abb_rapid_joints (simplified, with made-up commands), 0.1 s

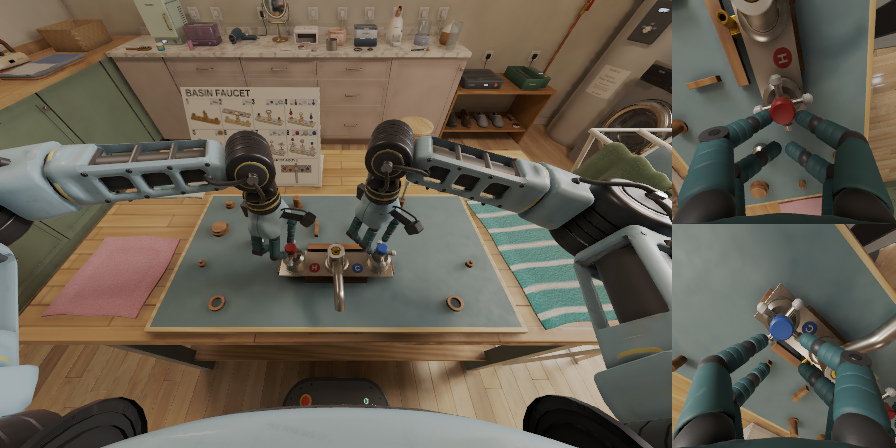R joints 83 34 -79 110 -93 99 124, 419 -82 124, -1 -1 -100, -66 75 0, 31, tips 19 -23 131, 19 24 131, -19 24 131, -19 -24 131. L joints 102 43 -101 117 -83 84 -122, 405 125 115, -1 0 -100, -97 25 1, 21, tips 19 19 129, 19 -18 129, -19 -10 125, -19 9 125. Torso joints 700. Base. Head 0 51. Camera 131 0 534, 63 0 -78, 0 -100 0
T_ROB_R: MoveAbsJ [83.0,33.6,-79.4,109.5,-93.1,98.8,124.1], v10, fine, tool0;
T_ROB_R: g_MoveTo 31.2;
T_ROB_R: Set_thumb [18.8,-23.5,130.7];
T_ROB_R: Set_index [18.6,23.9,131.4];
T_ROB_R: Set_middle [-18.6,24.0,131.0];
T_ROB_R: Set_ring [-18.6,-24.1,131.3];
T_ROB_L: MoveAbsJ [102.0,43.3,-101.2,117.1,-83.5,83.8,-122.1], v10, fine, tool0;
T_ROB_L: g_MoveTo 21.0;
T_ROB_L: Set_thumb [18.8,18.8,129.1];
T_ROB_L: Set_index [18.6,-18.5,129.4];
T_ROB_L: Set_middle [-18.6,-10.2,125.4];
T_ROB_L: Set_ring [-18.6,9.2,125.1];
Set_torso [700.2];
Set_base [0.0,0.0,0.0];
Set_head [-0.2,51.1];

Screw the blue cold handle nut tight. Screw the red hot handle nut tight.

T_ROB_R: MoveAbsJ [83.0,33.7,-79.3,109.6,-93.1,98.8,124.1], v10, fine, tool0;
T_ROB_R: g_MoveTo 31.6;
T_ROB_R: Set_thumb [18.8,-24.9,130.7];
T_ROB_R: Set_index [18.6,24.8,131.4];
T_ROB_R: Set_ring [-18.6,-24.2,131.3];
T_ROB_L: MoveAbsJ [102.0,43.3,-101.2,117.2,-83.4,83.8,-122.1], v10, fine, tool0;
T_ROB_L: g_MoveTo 18.0;
T_ROB_L: Set_thumb [18.8,20.7,129.6];
T_ROB_L: Set_index [18.6,-16.5,128.4];
T_ROB_L: Set_middle [-18.6,-13.1,126.4];
T_ROB_L: Set_ring [-18.6,12.6,126.1];
Set_base [-0.1,-0.1,0.0];
